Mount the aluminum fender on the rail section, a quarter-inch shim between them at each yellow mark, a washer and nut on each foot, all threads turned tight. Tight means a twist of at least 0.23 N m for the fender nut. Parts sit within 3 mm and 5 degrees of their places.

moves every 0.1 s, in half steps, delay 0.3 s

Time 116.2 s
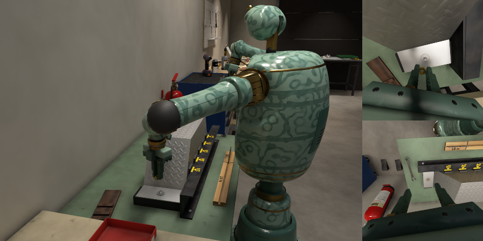C517 R568577660474597501493500400060e651545652 L481638499500600500574501433018e491555434

hold
L498516499
L498534499502500501500
L498538499e494508511
L500532500501500503500
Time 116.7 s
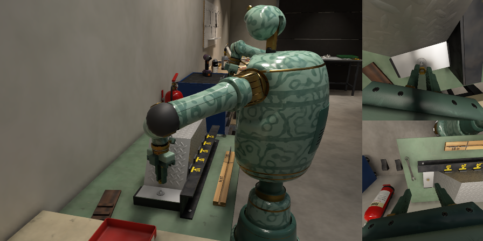C517 R568576660474597501493500400060e651545652 L482642499500600500573500432018e490556435

L500518500
L500506500
hold
hold
L502500501
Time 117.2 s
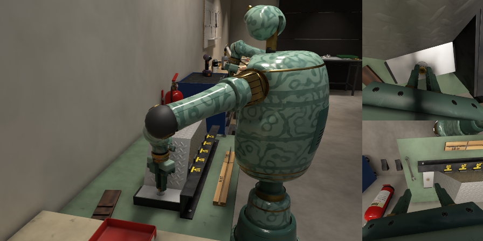C517 R568577660474597501493500400060e651545652 L482649499499600501573501432018e489558437

L502502501
L500506500
L500508500
hold
hold
hold
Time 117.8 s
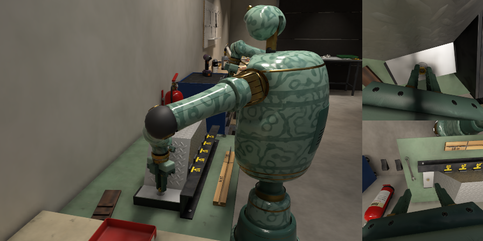C517 R568577660474597501493500400060e651545652 L482650500499600501573501432018e489559437

R474532497508462495468 L500502500
R446568495518424492500 L500504500500508500500
R431586496521404489500 L500504500500548500500
R429586495521398489500 L501502496500590500500
R428588493519396488500 L499502496500612500500
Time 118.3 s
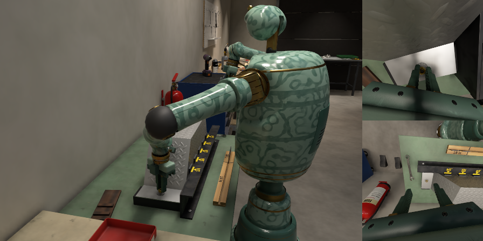C517 R562584659477597501521506402028e645548654 L482651500499600501572501430016e489559438

R427590495517396489500 L499502496500616500500
R427590495515394488500 L498502495502616501500
R427590495512396490500 L497502497502616501500e498492499
R427588495510396491500 L497502497502616501500
R427590495508396490500 L494502498501616503500
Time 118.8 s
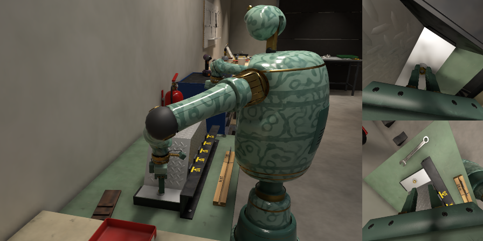C517 R543608659489599500592511463028e621563656 L482651499500600501483501401016e489559437

R431594496506398489500 L494502500501616503500
R438596494503408491500 L494502500502616501500
R458588498504438495500 L495502502502618501500
R479574499503468499500 L495502502501616503500
R491544501 L494502504501616503500e495498509
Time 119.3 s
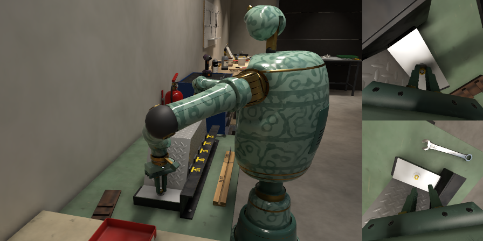C517 R525633657499600499585501553028e597578646 L482651498501600501405501468016e489558437

L496502505502616501500
L498502506502616501500
L498502506502616501500
L500502506502616501500
L500502506502616501500e493494506
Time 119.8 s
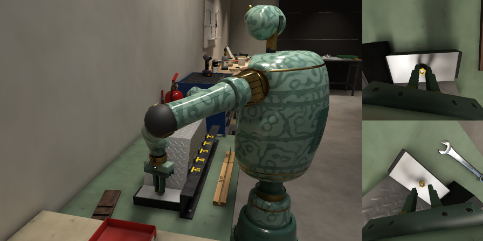C517 R522643657500600500577500564028e592582642 L480651498501600499427501568016e488558438

L502502507502616501500
L502502505502616501500
L504502506503616499500
L505502504503616499500
L506502502502616501500
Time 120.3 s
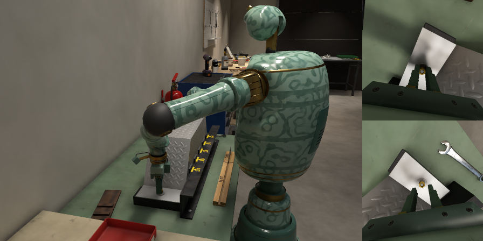C517 R522643657500600500577500564028e593583642 L480651499500600499525501597016e487557439

L506502502502616501500
L506502500500618500500e497494503
L504502499500608500500
L503502499501568498500
L501502498500526500500
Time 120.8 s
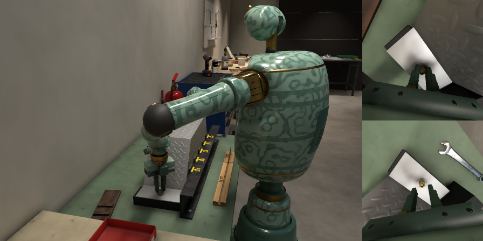C517 R522643657500600500577500564028e593583642 L481651500499600500597501524016e487557440

hold
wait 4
R500498500
hold
hold
hold
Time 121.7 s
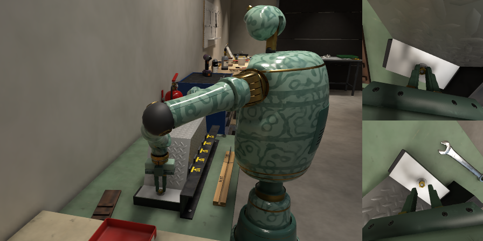C517 R522643657500600500577500564028e593582642 L481651500499600500600501493016e487557440

L501502498500500500510
hold
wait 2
R500510500 L500498500500474500500
R498530499 L498498499500426500500
R497538497 L497500497500394500500
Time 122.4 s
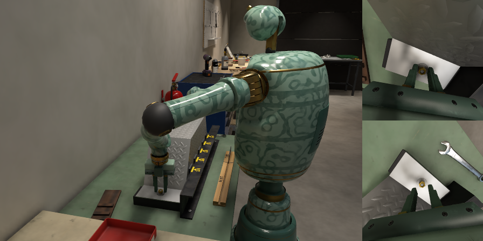C517 R521643657500600500577500564028e593582642 L481652500499600500600501493026e487557440

R498534499 L497500497498386499500
R501524498 L499498497498384499500
L501498498500384500500
L501500496500384500500e500496500
L499500497500384500500
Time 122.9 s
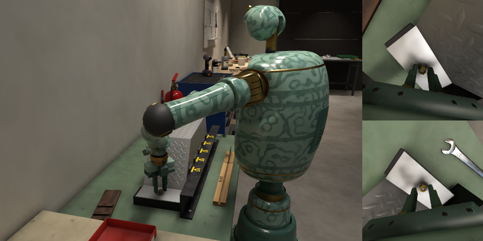C517 R521650657500600500577500564028e591585640 L480652499500600499575500566026e487558439

L501498498500384500500
L503500499498382499500
L503500499498384499500
L501498498500382500500
L503498497500384500500
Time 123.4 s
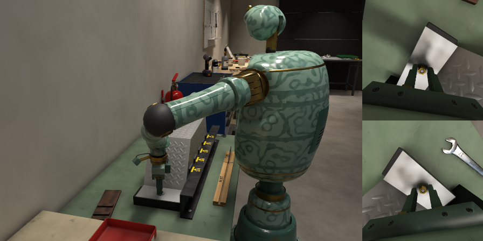C517 R521651657500600500577500564028e591585640 L481652499500600500477500597026e488558439

L503500499500384500500e500498500
L502500501500382500500
L502498501501384498500
L503500499499384497500
L502500501498384499500
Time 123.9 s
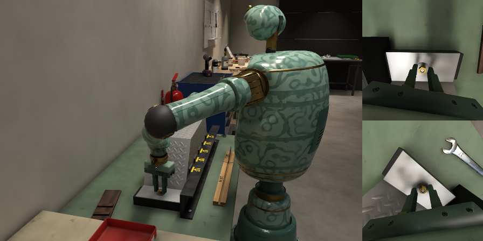C517 R521651657500600500577500564028e591585640 L481652499500600500403500523026e489558438

L502500501500384500500
L502498501500382500500e500500500
L500498500500384500500
L499500502500384500500
L500500500500384500500
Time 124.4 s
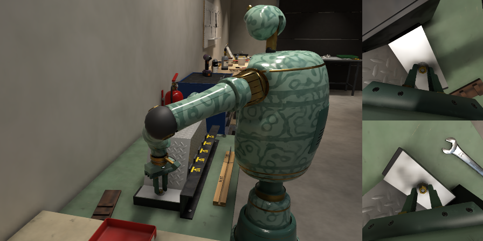C517 R521651657500600500577500564028e591585640 L481652499500600501434501425026e489559437

L500498500500382500500e499500502
L500498500501408498500
L502500501501456498500
hold
hold
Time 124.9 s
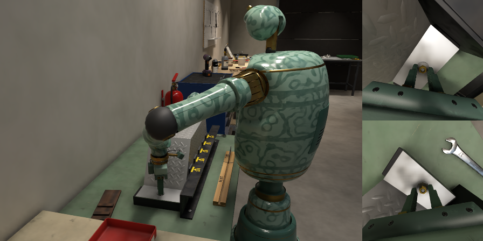C517 R521651657500600500577500564028e591585640 L481652499499600501534501406026e489559437

hold
R500500500500500500472 L500498500500500500474
hold
hold
hold
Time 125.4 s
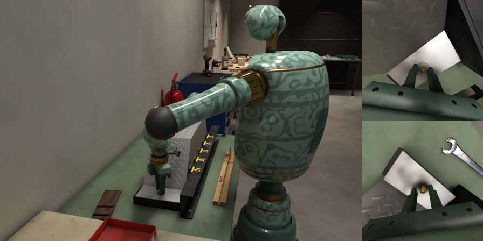C517 R521651657500600500577500564023e591585639 L481652499500600501545501411018e489559437

R500498500500526500500 L500500500500528500500
R500498500500570500500 L500500500501574503500
R500498500500604500500 L500500500501606503500
R500498500502614501500 L500500500500614500500
R500498500502614501500 L499500502500616500500e494492504
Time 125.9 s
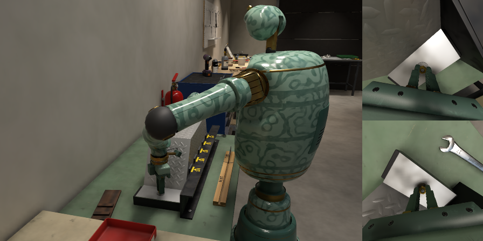C517 R521651657500600500590500544016e591585639 L481652499500600501521501402016e489559437

R500498500502614501500 L499500502502616501500
R500498500502614501500 L499500502502616501500
R498498499502614501500 L499500502502614501500
R498498499500614500500 L499500502502616501500
R500498500500614500500 L501500503502616501500
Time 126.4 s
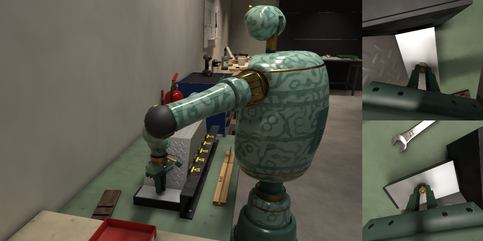C517 R521651657500600500582500442016e591586639 L481652499500600500424501435016e489559438

R500498500502614501500e501496503 L501500503502616501500
R500498500502616501500 L501500503502616501500
R500498500502616501500 L501500503502616501500e497494503
R499498502502614501500 L502500501502616501500
R499498502502616501500 L502500501502618501500
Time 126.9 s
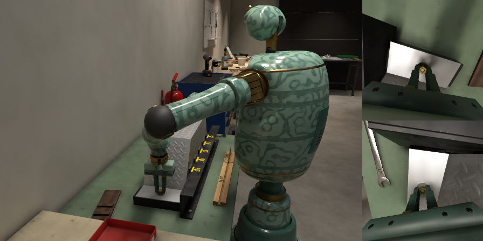C517 R521651657500600500488500401016e591586639 L481652499500600500407500537016e488559438

R499498502502616501500 L502500501500616500500
R499498502502614501500 L502500501500616500500
R499498502502614501500 L502500501502616501500
R499498502503612499500 L502500501502614501500e497494503
R499498502503614499500 L502500501500616500500
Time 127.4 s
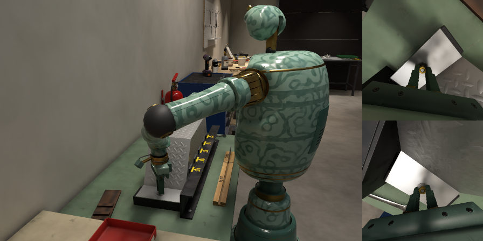C517 R521651657500600499407500464016e591587638 L481652499500600499490501600016e488558439

R499498502503616499500 L502500501500618500500
R499498502504616501500 L500500500500618500500
R501498503504588501500 L500500500500616500500
R501498503502542501500 L500500500502614501500
L500500500500590500500
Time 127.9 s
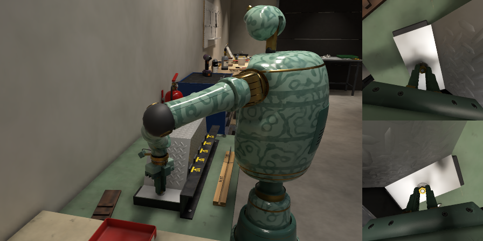C517 R521651657500600500423500564016e590588638 L481652499499600499584501555016e487558439

L501498498500544500500
R502498501500500500500
hold
L500498500500500500500
hold
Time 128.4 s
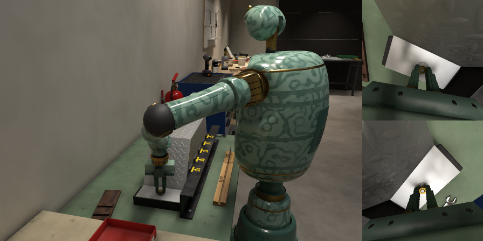C517 R521651657500600500437500578016e591588638 L481652499499600500600501496016e488558439

hold
R502498501500500500510 L500498500500500500510
hold
R500498500
hold
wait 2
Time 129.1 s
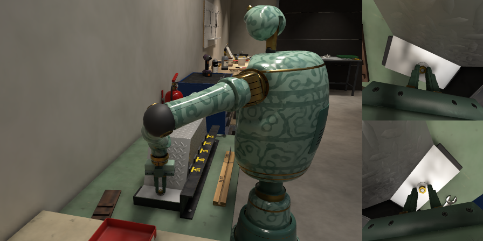C517 R521651657500600500437500578026e591588638 L481652499499600500600501496016e488558439

L501500498
hold
R500500500500474500500 L503500499500474500500
R500500500500428500500 L502500501500428500500e497496503
R500500500500394500500 L500500500500394500500
R502498501500384500500e502492505 L500498500500386500500
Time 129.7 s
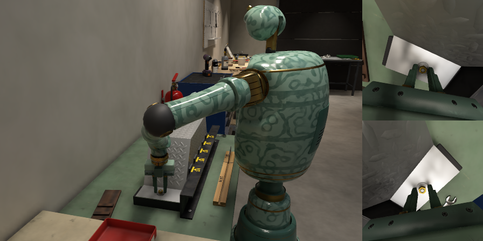C517 R521651657500600500435500576026e590588638 L481652499499600500600501498026e488558439

R502498501498382499500 L503498499498382499500
R501498498498384499500 L503498499498384499500
R501500498498384499500 L500500500500382500500
R500500500500384500500 L500500500500384500500
R500500500500382500500 L501500498500384500500
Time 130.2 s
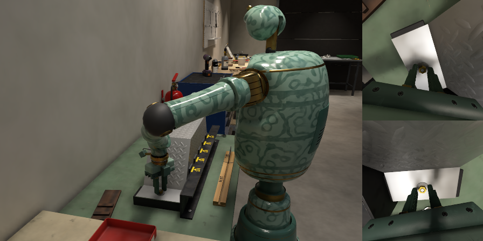C517 R521651657500600500401500488026e590587638 L481652499500600499557501582026e488558439

R501500498498384499500 L500498500500384500500
R503498499498386499500 L502500501500384500500e499500502
R500498500498384499500 L502500501498384499500
R500500500500382500500 L500498500499382497500
R500500500500382500500 L500500500501382498500
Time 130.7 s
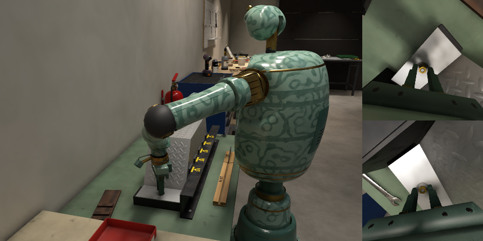C517 R521651657500600500464500407026e591586639 L481652499500600500454500589026e488558438

R503498499498384499500 L501500498500384500500
R501498498498384499500 L502498501500384500500e500498500
R500500500500384500500 L502498501498386499500
R500500500500382500500 L500498500498384499500
R500498500498384499500 L500500500500382500500
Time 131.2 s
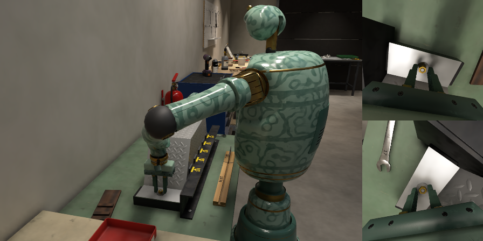C517 R521651657501600500567500426026e591586639 L481652499501600501400501499026e489559438

R500498500498384499500 L501500498500382500500
R500498500499384502500 L501500498500384500500
R500500500499382502500 L500498500500382500500e497496501
R502500501498384499500 L502500501501384498500
R502498501498384499500 L500498500501386498500
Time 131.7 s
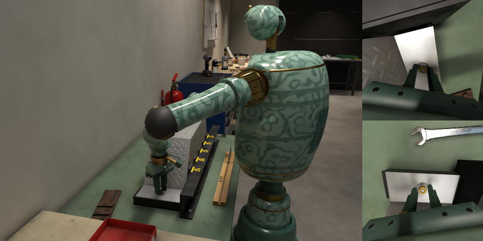C517 R521651657501600500597499525026e591586639 L481652499500600501454501411026e489560437

R500498500500408500500 L501500498498408499500
R501498498500456500500 L501500498500456500500
hold
L500498500500498500500
hold
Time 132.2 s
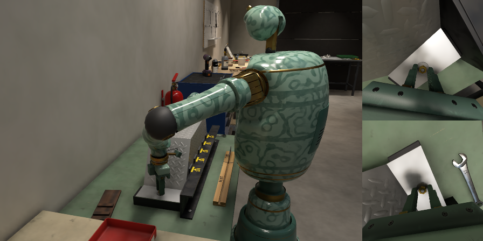C517 R521651657500600500536500593026e591586639 L481652499500600500545501411026e489560437

hold
R502500501500500500474 L502500501500502500474
hold
hold
R500500500
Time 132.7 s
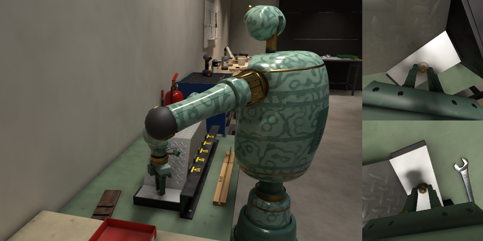C517 R521651657501600500535500594024e591586639 L481652499500600501547501412026e489560438

R500500500500526500500 L500498500500526500500
R500500500502572501500 L500498500502572501500
R500500500502606501500e501496503 L499500502502606501500
R500500500502614501500 L499500502502614501500
R500500500502616501500 L499500502502616501500
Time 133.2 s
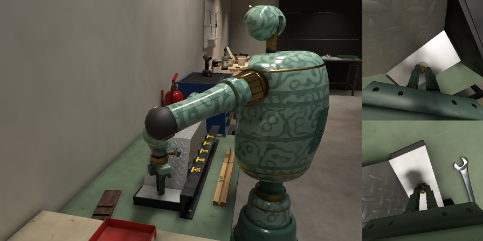C517 R521651657501600500549500587016e591586639 L481652499500600500533500405016e489560437

R500500500502616501500 L499500502502616501500e497494503
R500500500502616501500 L499498502502616501500
R500500500500616500500 L501498503502616501500
R500500500500616500500 L501498503502616501500
R500500500502618501500 L501498503502618501500
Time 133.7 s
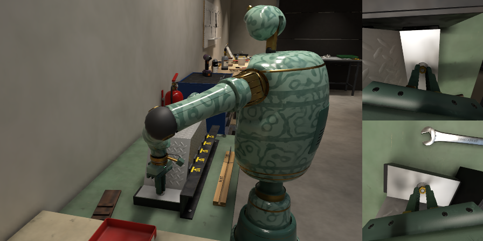C517 R521651657500600500600500499016e591586639 L481652499501600500433501426016e488559438

R500500500502618501500 L501498503502618501500
R500500500502616501500 L501498503502616501500e497494503
R499500502500616500500 L501498503502616501500
R499500502500618500500 L501498503502618501500
R499500502502616501500 L501498503502616501500
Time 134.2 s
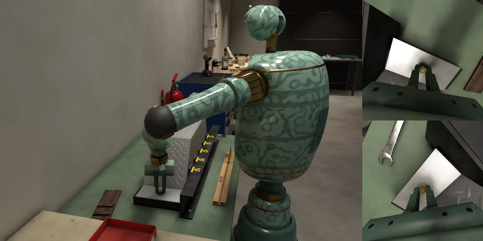C517 R521651657500600500545500411016e591586639 L481652499500600500403501525016e488559438

R499500502502616501500 L502498501502618501500
R499500502502616501500 L502498501500616500500
R499500502502616501500e501498503 L502498501500616500500e496494505
R499500502502616501500 L502498501500616500500
R499500502503618499500 L502498501500618500500
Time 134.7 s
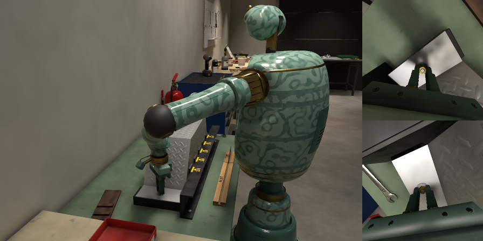C517 R521651657500600500442500419016e591587638 L481652499500600500478500598016e488559439

R499500502503618499500 L502498501500618500500
R499500502502616501500 L502498501500616500500
R499500502504618501500 L502498501500616500500
R499500502504618501500 L502498501500618500500e497494501
R499500502502590501500 L502498501500590500500
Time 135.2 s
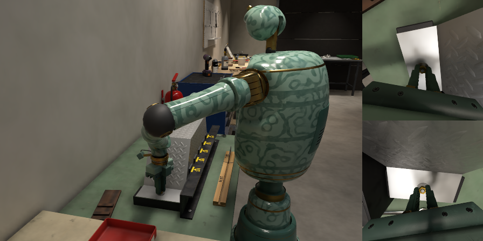C517 R521652657501600499401501514016e590587638 L481652499499600499576501565016e488558439

R499500502500542500500 L500498500501542498500
L500498500501512498500
R499500502502500501500
hold
hold
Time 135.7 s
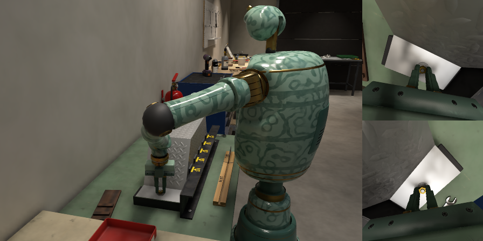C517 R521652657501600500437501577016e590588638 L481652499499600500600501496016e487557439

R499500502500500500510 L500498500500500500510
hold
hold
hold
R503498499500474500500 L503500499500474500500
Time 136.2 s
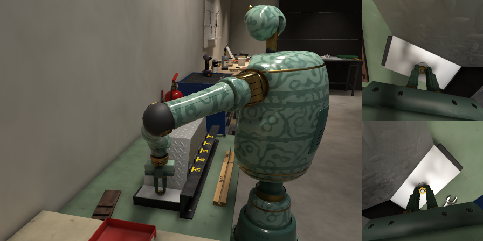C517 R521652657501600500437501578026e590588638 L481652499500600500600500496026e487557439

R503498499500426500500 L503500499500426500500
R502498501499394502500 L500500500500394500500
R500500500499386502500 L500500500500386500500
R500500500498384499500 L500498500500384500500e499498502
R500500500499382497500 L502498501498384499500
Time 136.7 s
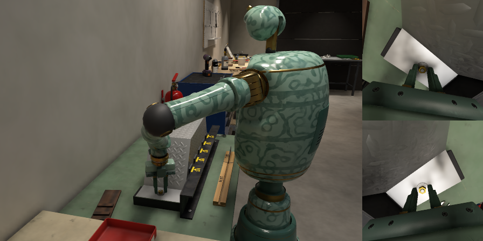C517 R521651657500600500409500541026e591588638 L481652499500600500591500541026e488558439

R500498500500384500500 L502500501498384499500
R502498501500384500500 L501500498500384500500
R502498501498382499500 L501498498500382500500
R501498498498384499500 L502500501498384499500
R501500498500384500500 L500500500498382499500
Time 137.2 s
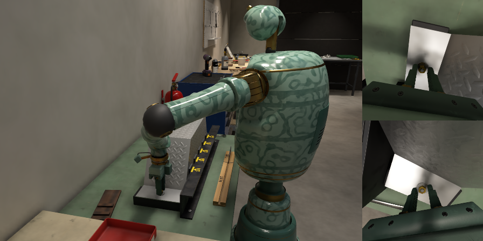C517 R521652657500600500421500438026e591587638 L481652499500600500506500600026e488558439

R500500500500384500500 L500500500500384500500e500498500
R500500500498382499500 L502498501500384500500
R501498498498384499500 L502498501500384500500
R501500498498384499500 L500500500498382499500
R502500501500384500500 L500500500498384499500
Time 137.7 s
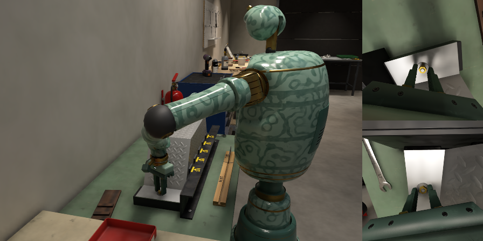C517 R521652657500600500519500402026e590586638 L481652499500600500414500552026e488558439

R500500500500382500500 L500500500500382500500
R500498500498384499500 L503498499500384500500e501498498
R501498498498384499500 L500498500500384500500
R500500500499384502500 L500500500500384500500
R502500501499384502500 L501500498501384498500
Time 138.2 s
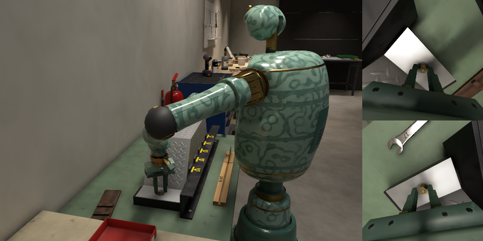C517 R521652657501600500596499471026e590586639 L481652499500600501415500447026e489559438

R502498501498382499500e500492506 L501498498501382498500
R501498498498384499500 L500498500500382500500e499500502
R500498500500384500500 L500500500498384499500
R500500500500408500500 L502500501500410500500
R502500501500456500500 L503500499500456500500
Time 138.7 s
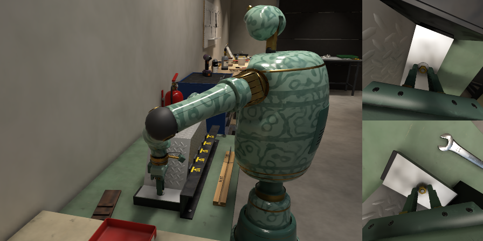C517 R521652657500600500570500571026e590585640 L481652499499600501508501400026e489560437

L501498498500488500500
R500498500500500500500 L500498500
hold
hold
R503500499500500500474 L500500500500500500474
